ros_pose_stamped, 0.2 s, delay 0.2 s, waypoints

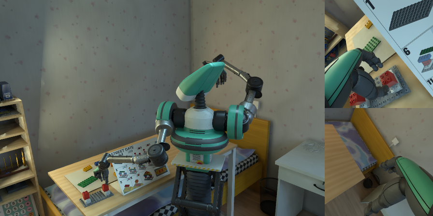R 528 -20 588, 0 0 -100, 100 0 0, 96, tips 15 -12 123, 21 106 124, 4 106 125, -13 107 122, -28 104 102. L -184 569 93, 1 -2 -100, -56 -83 1, 43, tips 15 -18 124, 24 -76 125, 7 -75 125, -10 -40 66, -22 -39 60. Base. Camera -1400 -326 971, 89 35 -27, 36 -93 -4
right_pose: {position: {x: 0.5280, y: -0.0200, z: 0.5879}, orientation: {x: -0.707, y: -0.707, z: 0.002, w: 0.001}}
right_gripper: {position: 0.0960}
right_thumb: {thumb_x: 0.0149, thumb_y: -0.0120, thumb_z: 0.1231}
right_index: {index_x: 0.0211, index_y: 0.1056, index_z: 0.1242}
right_middle: {middle_x: 0.0039, middle_y: 0.1063, middle_z: 0.1253}
right_ring: {ring_x: -0.0126, ring_y: 0.1067, ring_z: 0.1216}
right_little: {little_x: -0.0282, little_y: 0.1044, little_z: 0.1022}
left_pose: {position: {x: -0.1845, y: 0.5691, z: 0.0930}, orientation: {x: 0.957, y: -0.290, z: 0.007, w: 0.007}}
left_gripper: {position: 0.0430}
left_thumb: {thumb_x: 0.0155, thumb_y: -0.0175, thumb_z: 0.1241}
left_index: {index_x: 0.0241, index_y: -0.0757, index_z: 0.1252}
left_middle: {middle_x: 0.0069, middle_y: -0.0753, middle_z: 0.1250}
left_ring: {ring_x: -0.0099, ring_y: -0.0405, ring_z: 0.0662}
left_little: {little_x: -0.0215, little_y: -0.0388, little_z: 0.0596}
base: {forward: 0.0000, left: 0.0000, turn_left: 0.000}

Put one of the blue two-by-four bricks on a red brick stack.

right_pose: {position: {x: 0.5279, y: -0.0204, z: 0.5873}, orientation: {x: -0.707, y: -0.707, z: 0.001, w: 0.000}}
left_pose: {position: {x: -0.1637, y: 0.6101, z: 0.1216}, orientation: {x: 0.957, y: -0.289, z: 0.009, w: 0.009}}
left_gripper: {position: 0.0428}
left_thumb: {thumb_x: 0.0155, thumb_y: -0.0172, thumb_z: 0.1241}
left_ring: {ring_x: -0.0099, ring_y: -0.0405, ring_z: 0.0658}
left_little: {little_x: -0.0213, little_y: -0.0388, little_z: 0.0596}
base: {forward: 0.0003, left: 0.0003, turn_left: -0.001}
